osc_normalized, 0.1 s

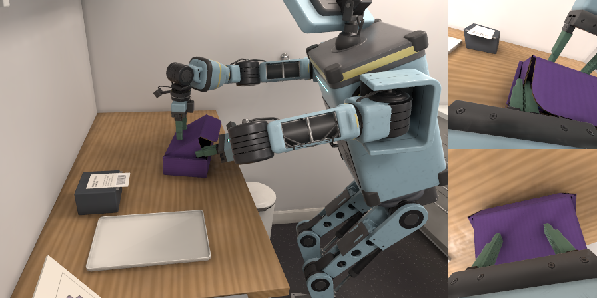R 618 -64 920, -1 0 -100, 1 -100 0, 80. L 541 34 888, 96 1 -28, 4 -100 8, 2. Base. Camera 417 1021 1409, 4 -89 -45, -100 -6 4

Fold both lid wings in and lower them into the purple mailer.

[0.000, 0.000, 0.000, 0.000, 0.000, 0.000, -0.45, 0.000, 0.000, 0.000, 0.000, 0.000, 0.000, 0.64, 0.000, 0.000, 0.000]
